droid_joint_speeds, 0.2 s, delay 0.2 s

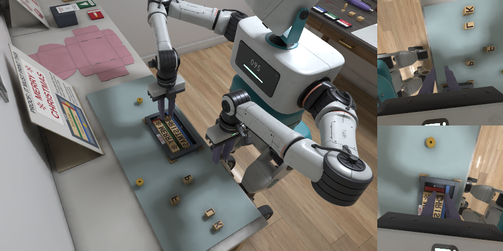R joints 102 41 -103 117 -85 81 -19, 389 -149 855, 0 0 -100, -100 -6 0, 27. L joints 110 40 -104 131 -79 79 1, 317 129 885, 0 0 -100, 100 5 0, 30. Torso joints 288. Base. Camera 692 503 1626, -35 -56 -75, -88 47 7

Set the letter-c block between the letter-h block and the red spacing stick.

[-0.02, -0.04, 0.00, -0.02, -0.01, -0.01, 0.02, 0.67, 0.00, 0.00, 0.00, 0.00, 0.00, 0.00, 0.00, 0.77, 0.000, 0.000, 0.000, 0.00]
